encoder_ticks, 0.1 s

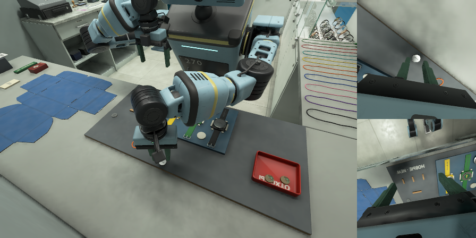R joints 128 31 -57 126 -63 115 -78, 341 -129 180, 0 0 -100, 0 100 0, 110. L joints 125 5 -84 46 -92 97 68, 658 69 49, 0 0 -100, 44 -90 0, 32. Torso joints 328. Base. Camera 869 262 493, -61 -35 -71, -45 89 -5
3504,2400,1396,3478,1326,3357,1162,110,3474,2102,1097,2576,999,3152,2817,32,328,0,0,2048

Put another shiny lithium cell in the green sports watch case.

3503,2400,1396,3478,1326,3357,1162,110,3468,2106,1095,2583,996,3146,2819,32,328,0,0,2048
